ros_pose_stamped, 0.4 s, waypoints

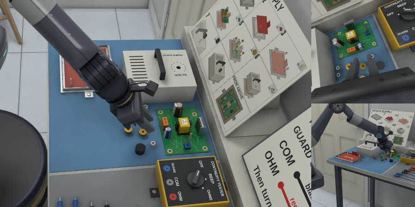R 661 -182 65, 57 14 -81, 23 -97 -1, 23. Base. Camera 654 -847 886, 1 67 -74, 98 12 13
pose: {position: {x: 0.6613, y: -0.1817, z: 0.0647}, orientation: {x: -0.946, y: -0.109, z: -0.304, w: 0.039}}
gripper: {position: 0.0231}
base: {forward: 0.0000, left: 0.0000, turn_left: 0.000}

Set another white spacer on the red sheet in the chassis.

pose: {position: {x: 0.6792, y: -0.2022, z: 0.0472}, orientation: {x: -0.945, y: -0.098, z: -0.309, w: 0.033}}
